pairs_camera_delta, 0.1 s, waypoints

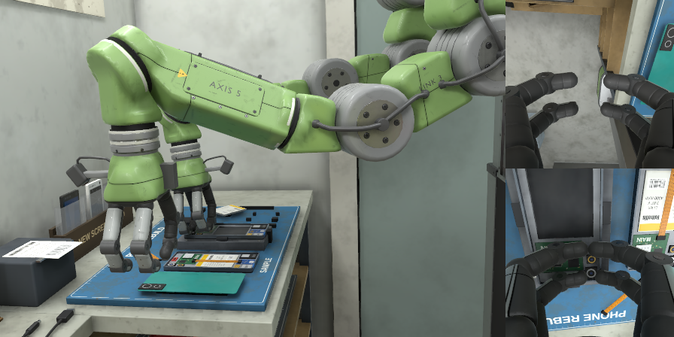R -104 128 1006, 16 98 6, -19 9 -98, 0, tips 18 -9 130, 18 7 130, -18 14 131, -18 -11 130. L -135 126 650, 5 98 19, 16 -20 97, 25, tips 18 21 130, 18 -20 131, -18 -20 130, -18 21 131. Base. Camera 349, -5 -98 -19

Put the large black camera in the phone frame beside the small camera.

R: position x=+0 y=+0 z=+0 rotation rx=+0.0 ry=-0.2 rz=+0.0 grip=+18 thumb thumb_x=+0 thumb_y=-9 thumb_z=+1 index index_x=+0 index_y=+11 index_z=+1 middle middle_x=+0 middle_y=+4 middle_z=+0 ring ring_x=+0 ring_y=-6 ring_z=+1 | L: position x=+0 y=-1 z=+1 rotation rx=+0.3 ry=-0.1 rz=+0.4 grip=-1 thumb thumb_x=+0 thumb_y=-1 thumb_z=+0 index index_x=+0 index_y=+0 index_z=+0 middle middle_x=+0 middle_y=+0 middle_z=+0 ring ring_x=+0 ring_y=+0 ring_z=+0 | base forward=+0 left=+0 turn_left=+0.0
